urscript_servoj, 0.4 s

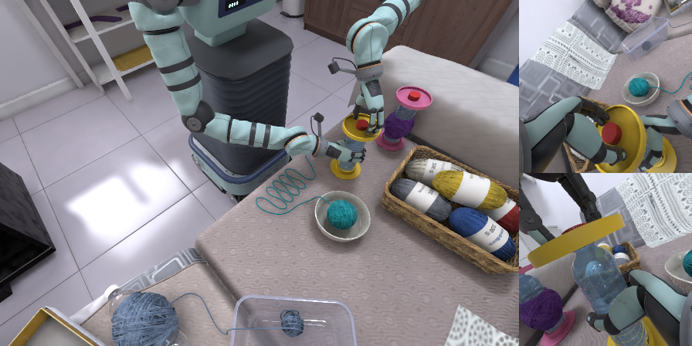R joints 33 10 -36 77 23 -8 73, 538 81 88, 12 93 -34, 99 -14 -3, 28, tips 17 18 103, 18 58 104, 4 59 105. L joints 82 51 -77 116 56 -78 95, 534 59 200, -1 -1 -100, -93 36 1, 49, tips 13 -9 105, 18 -70 106, 3 -70 106. Torso joints 83. Camera 735 -471 677, -46 37 -81, 67 74 -4
servoj([0.5705, 0.1675, -0.6350, 1.3438, 0.3971, -0.1476, 1.2785]) # right
rq_move(166) # right
set_thumb([0.017, 0.018, 0.103]) # right
set_index([0.018, 0.058, 0.104]) # right
set_middle([0.004, 0.059, 0.105]) # right
servoj([1.4304, 0.8941, -1.3429, 2.0253, 0.9763, -1.3610, 1.6651]) # left
rq_move(101) # left
set_thumb([0.013, -0.009, 0.105]) # left
set_index([0.018, -0.070, 0.106]) # left
set_middle([0.003, -0.070, 0.106]) # left
set_torso([0.083])

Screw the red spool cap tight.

servoj([0.5712, 0.1678, -0.6346, 1.3471, 0.4006, -0.1532, 1.2817]) # right
rq_move(215) # right
set_thumb([0.019, 0.035, 0.100]) # right
set_index([0.017, 0.047, 0.102]) # right
set_middle([0.004, 0.053, 0.103]) # right
servoj([1.4439, 0.6836, -1.3164, 1.9545, 1.2557, -2.0889, 2.5619]) # left
